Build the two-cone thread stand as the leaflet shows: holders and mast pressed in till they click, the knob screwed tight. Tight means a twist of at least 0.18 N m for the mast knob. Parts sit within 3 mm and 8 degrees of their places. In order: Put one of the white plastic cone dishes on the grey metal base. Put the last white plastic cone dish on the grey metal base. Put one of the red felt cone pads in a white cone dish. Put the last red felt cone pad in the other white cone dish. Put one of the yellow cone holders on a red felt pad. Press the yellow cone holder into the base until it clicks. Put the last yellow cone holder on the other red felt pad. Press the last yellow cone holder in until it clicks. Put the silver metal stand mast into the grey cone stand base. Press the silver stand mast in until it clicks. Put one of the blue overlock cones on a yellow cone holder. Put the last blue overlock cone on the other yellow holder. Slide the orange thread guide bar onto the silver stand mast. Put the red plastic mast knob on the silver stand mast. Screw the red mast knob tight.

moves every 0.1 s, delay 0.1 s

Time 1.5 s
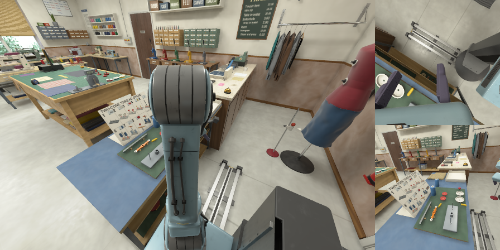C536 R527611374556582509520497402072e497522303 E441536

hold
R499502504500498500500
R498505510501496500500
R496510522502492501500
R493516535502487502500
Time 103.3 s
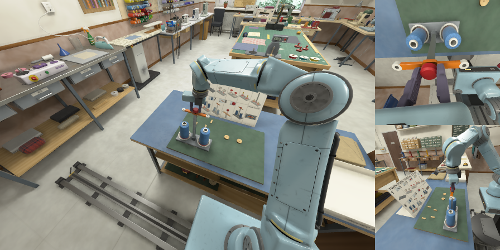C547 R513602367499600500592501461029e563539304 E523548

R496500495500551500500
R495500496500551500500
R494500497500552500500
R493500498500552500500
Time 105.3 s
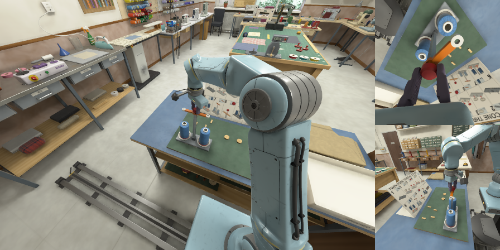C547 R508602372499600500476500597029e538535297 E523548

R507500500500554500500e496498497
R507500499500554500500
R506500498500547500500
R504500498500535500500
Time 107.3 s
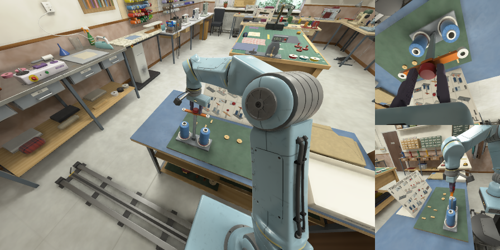C547 R505602370499600500408499539038e543535299 E523548

R500499492500445500500
R501500493500446500500
R502500493500447500500
R504500493500447500500
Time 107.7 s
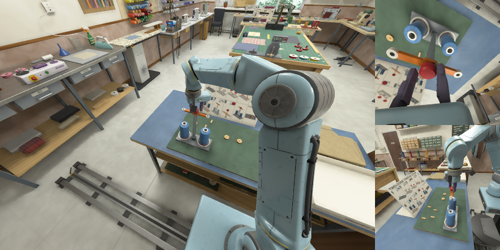C547 R505602367499600500409499459038e548535299 E523548

R506500494500446500500
R506500496500446500500
R507500497500447500500
R507500498500449501500
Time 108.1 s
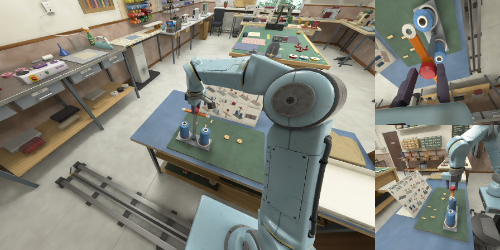C547 R508602365500600500466500406038e554534299 E523548

R507500500500449501500
R507500502500449500500e516505506
R507500502500449500500
R507501504500450500500
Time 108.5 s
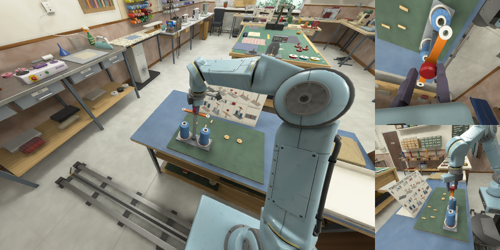C547 R511602365499600500541500409038e560536301 E523548

R505500505500448500500
R504500506500449501500
R503500506500450501500
R501500506500458500500
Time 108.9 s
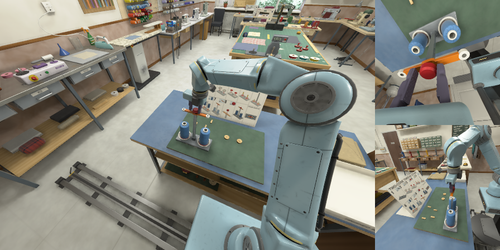C547 R513602367499600500593501463038e565539304 E523548

R498500505500469500462
R498501501500491500500
R499501499500513500500
R498501496500532500500e497496496
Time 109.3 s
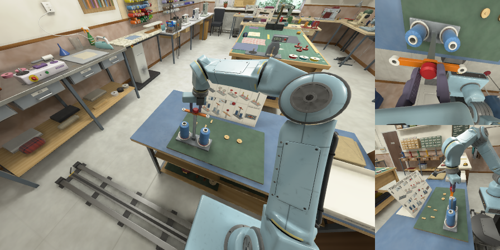C547 R513602368499600500600501493029e565540306 E523548

R498501495500544500500
R497501495500550500500
R496501495500551500500
R495501496500552500500
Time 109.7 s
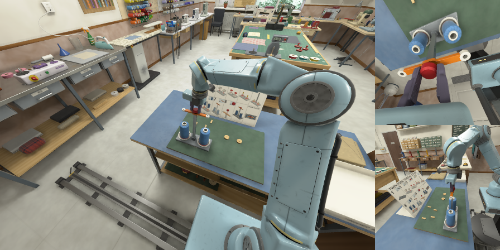C547 R512602366499600501568501427029e561537302 E523548

R494501497500551500500
R494501498499551500500
R494501500499551500500
R493501501499551499500
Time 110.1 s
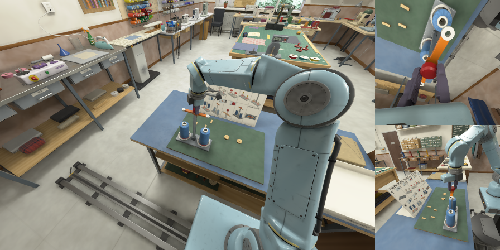C547 R510602365499600501507501400029e556535299 E523548

R493501502499552499500e489500500
R494501503500553500500e490501500
R495501504500554500500
R495501505499554500500
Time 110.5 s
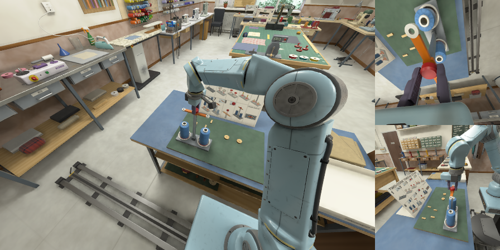C547 R507602366499600501435500424029e550534299 E523548

R497501506499554500500
R498501507500554500500
R499501507500554500500
R501501507500555500500
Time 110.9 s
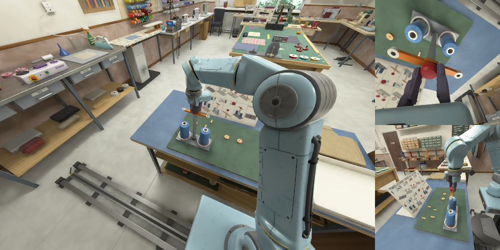C547 R506602368499600500400499495029e545535299 E523548

R502501507500556500500
R503501506500556500500
R505501505500556500500
R506501504500556500500
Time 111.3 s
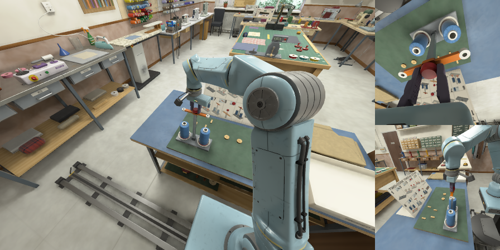C547 R507602371499600500430500571029e540535298 E523548

R506501503500556500500
R507501502500556500500
R507501500500555500500e496498496
R506501499500555500500
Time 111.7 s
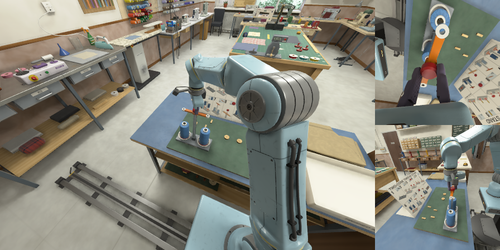C547 R509602372499600500506500600029e537535297 E523548

R505501498500547500500
R504501498500535500500
R502501499500521500500
hold
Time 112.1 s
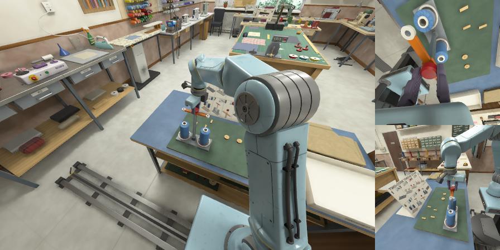C547 R511602371499600500563501578029e535534295 E523548

hold
R500500500500498500510
R499500502500489500509
R498500503500478500500
